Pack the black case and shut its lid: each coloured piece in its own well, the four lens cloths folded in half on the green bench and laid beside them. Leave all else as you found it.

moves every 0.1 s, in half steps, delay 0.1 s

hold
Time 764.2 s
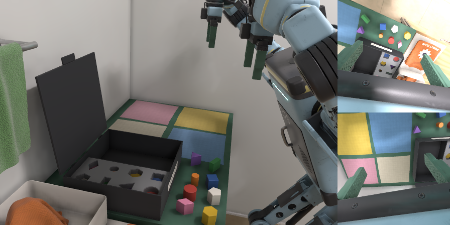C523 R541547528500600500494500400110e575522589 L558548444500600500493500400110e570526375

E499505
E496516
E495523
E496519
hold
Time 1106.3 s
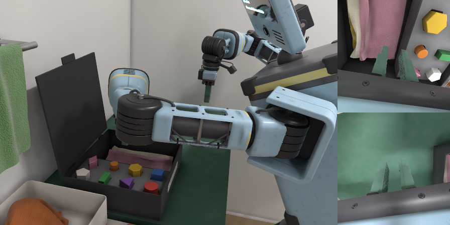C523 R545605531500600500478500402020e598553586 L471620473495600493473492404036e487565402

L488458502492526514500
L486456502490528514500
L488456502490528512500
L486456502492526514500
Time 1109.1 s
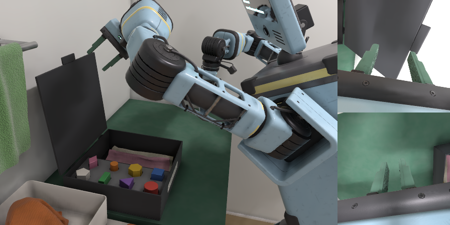C523 R545605531500600500478500402020e598553586 L447553477428568515433427511056e495537396

L496490502
hold
hold
hold
B496500500
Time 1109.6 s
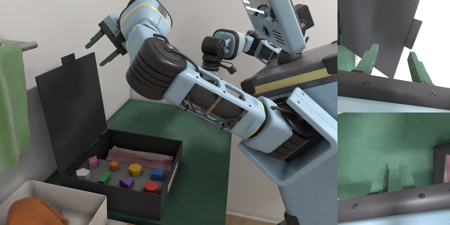C523 R545605531500600500478500402020e598553586 L446551478427567517435426515056e495537396

B483500500
B468500500
B457500500
B457500500
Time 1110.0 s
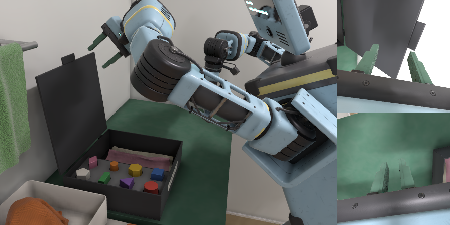C523 R552605527501600500478500402020e608553581 L453552474428567516435426515056e505537390

B467500500
R494502504 B485500500
hold
hold
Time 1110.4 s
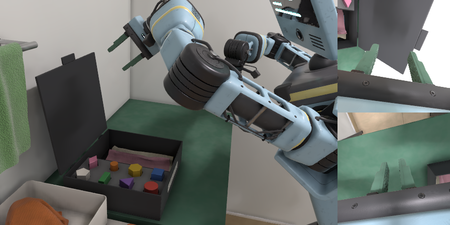C523 R564604520500600500478500402020e616553576 L465550467427566517435425514056e513537385

hold
hold
hold
hold
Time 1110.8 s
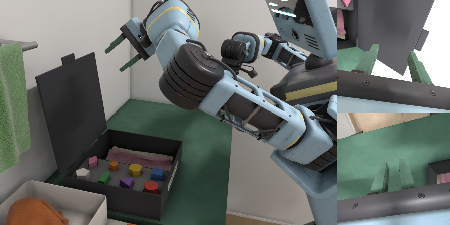C523 R563604521500600500478500402020e615553576 L463551467427567517435425514056e512537386

hold
L492500502500500500516
L484500504
L474500506
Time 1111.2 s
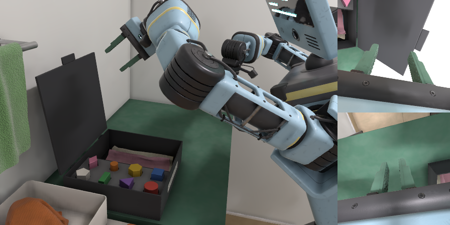C523 R562605521500600500478500402020e615553576 L462551468427567517435426514071e512537386

L466502508
L462502510
L460500510
L460500510
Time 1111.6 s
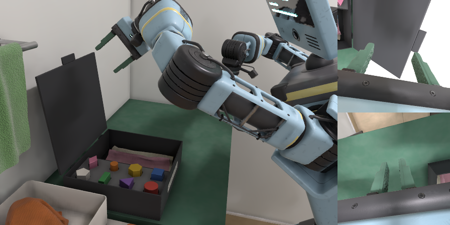C523 R562605521500600500478500402020e615553576 L455551470428567517435426514072e511538390

L460500510
L460500510
L458502508
L460502510
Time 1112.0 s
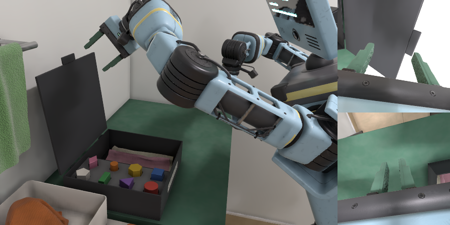C523 R562605521500600500478500402020e615553576 L446551472428567517435426514072e510540395

L460502510498500500500e502500526
L460502510e504498526
L462506510
L462514508
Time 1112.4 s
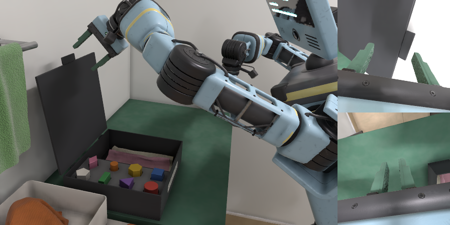C523 R562605521500600500478500402020e615553576 L437552474428567516435426515072e510540401

L464520508
L470526508
L474530506
L476530504
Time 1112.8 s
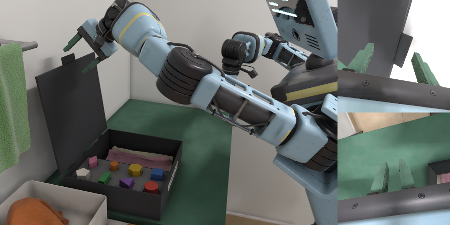C523 R562605521500600500478500402020e615553576 L430557475428567516434426515072e509543405

L480526506
L486520504
L490514502
L496508500
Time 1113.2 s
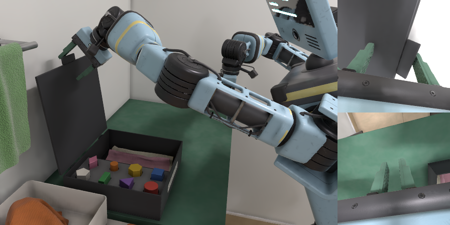C523 R562605521500600500478500402020e615553576 L426562476428567516435426515072e509546407

hold
L500500500
hold
L500500500500500500496
L506496498
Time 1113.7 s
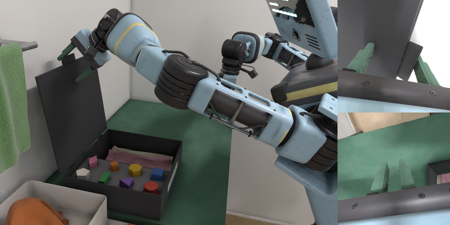C523 R562605521500600500478500402020e615553576 L425562476428567516435426515072e509546407

L512494496500500500492
L516492494
L518494494500500500495
L522492496
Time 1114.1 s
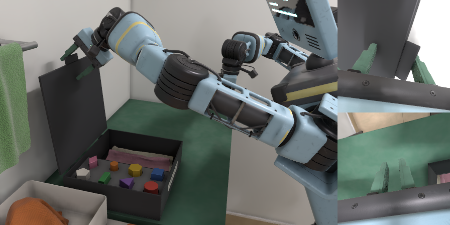C523 R562605521500600500478500402020e615553576 L428561475427567516435426515058e508545404

L524492494500500498494
L526490494
L526492494500500498496
L528494494e504486480
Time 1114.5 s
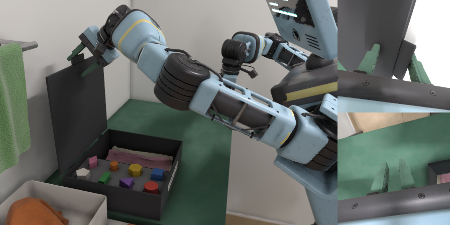C523 R562605521500600500478500402020e615553576 L434559474428567516434426515048e509544400

L530496494500500498496
L532494494
L534498492500500498496
L534498492
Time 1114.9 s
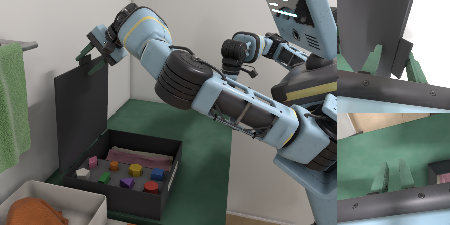C523 R562605521500600500478500402020e615553576 L440558473429568516434427515040e509542396

L536498492500500498497
L536500492
L538502492500500498497
L538504490
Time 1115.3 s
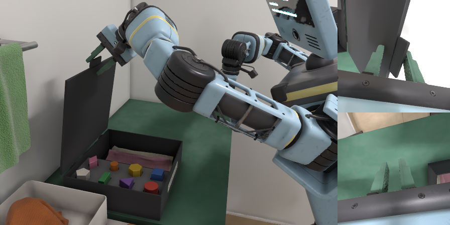C523 R562605521500600500478500402020e615553576 L448558471429569516433427515034e510541391

L540506490498500498497
L542508490
L542508490500500496500e504494480
L542508490e504494482
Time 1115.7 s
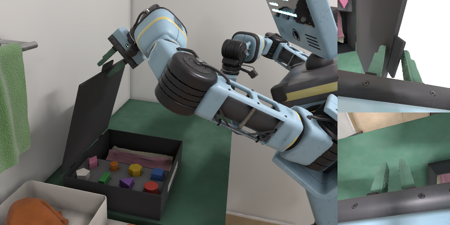C523 R562605521500600500478500402020e615553576 L457560469430570516432428516031e510541387

L540510490500500498495e504496482
L540514490
L540514490500500498500
L540514490
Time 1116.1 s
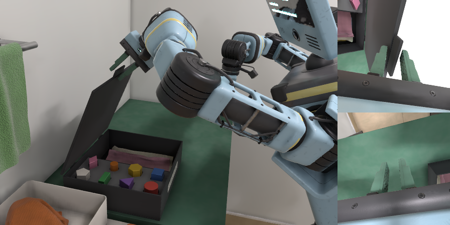C523 R562605521500600500478500402020e615553576 L466562467431570516431429516026e511541383

L540516492498500498497
L540518492498500498500
L538518492500500496500
L538520490
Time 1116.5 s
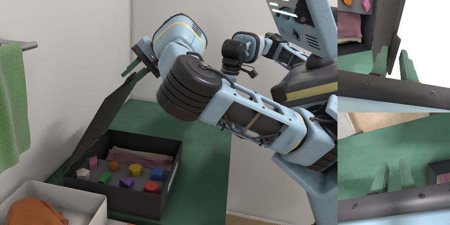C523 R562605521500600500478500402020e615553576 L474566465432571516430430516023e511542381

L536520492500500498497
L532520494
L528520494e502498492
L524518494
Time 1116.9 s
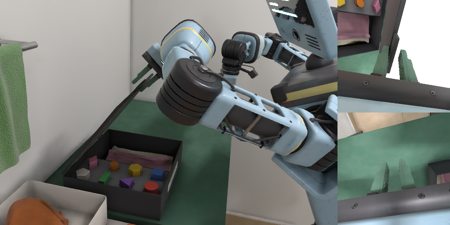C523 R562605521500600500478500402020e615553576 L482570463433572516430431516020e511542379

L518512494500500498500
L510508496
hold
hold
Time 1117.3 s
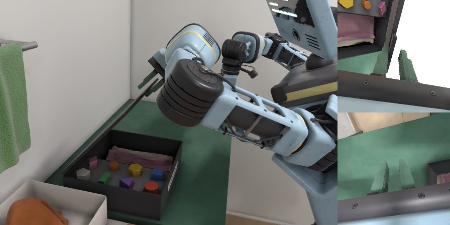C523 R562605521500600500478500402020e615553576 L485572462433573516429431516020e511542379

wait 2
L506506500498500500500
L514512498
L520518496
L522520494500500498500
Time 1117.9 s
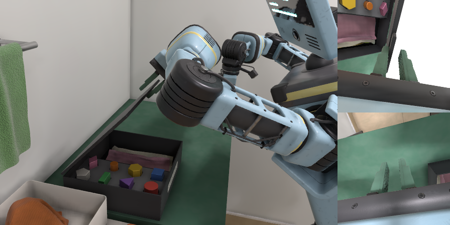C523 R562605521500600500478500402020e615553576 L487574462433573515429432516020e511543379

L526524494
L526528494500500498500
L526532494
L526534494500500498503
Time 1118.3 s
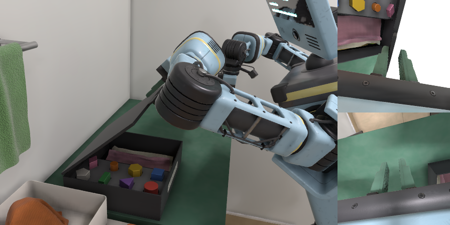C523 R562605521500600500478500402020e615553576 L492579461434574515428432517020e510545379

L526534494
L524534494498500498500
L524536494e498502502
L524536496500502498500
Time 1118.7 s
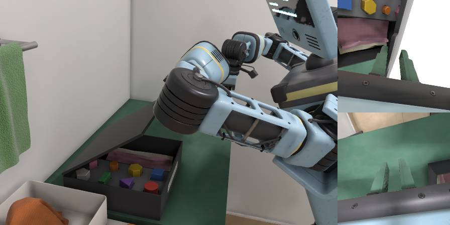C523 R562605521500600500478500402020e615553576 L498587460435575514427433517023e509546379

L522536496
L520536496500500498504
L520540494
L518540496500500498506
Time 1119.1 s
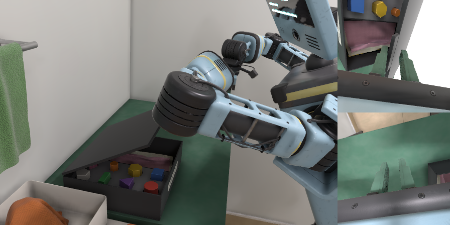C523 R562604521500600500478500402020e615553576 L502595459436575515427434517028e508549380

L516540496
L516538496500500498500
L514538496
L512540498498500498504
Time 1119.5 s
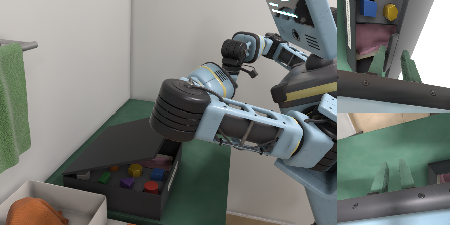C523 R562605521500600500478500402020e615553576 L506603458437576515426435517030e507553382

L510540498
L508536498500500498500e496512506
L508538498
L506536498500500498505
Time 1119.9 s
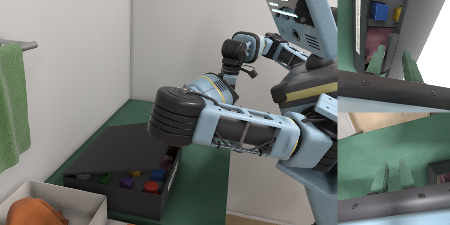C523 R562604521500600500478500402020e615553576 L508611457438577514425436518034e506557384

L506534498
L504530498
L502528500
L502526500500500498504
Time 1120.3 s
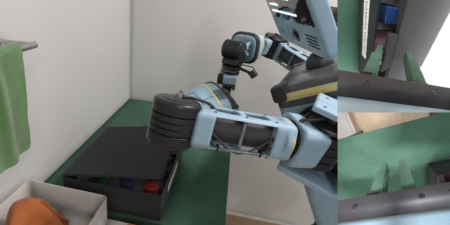C523 R562605521500600500478500402020e615553576 L509619457438577514425437518039e505561385

L500522500
L500520500
hold
L498504500
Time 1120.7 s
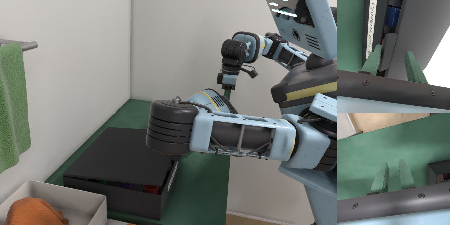C523 R562605521500600500478500402020e615553576 L510623457439578514424437518044e504563385

hold
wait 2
L498504500
L498508500
L498510500
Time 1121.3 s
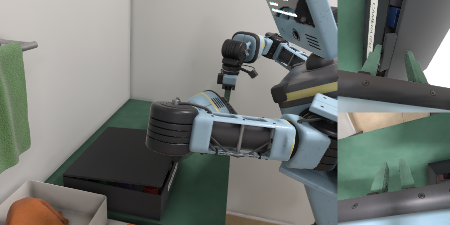C523 R562604521500600500478500402020e615553576 L509624457439578514424438518044e504564385

L498510500
L498510500
L498510500
L498510500
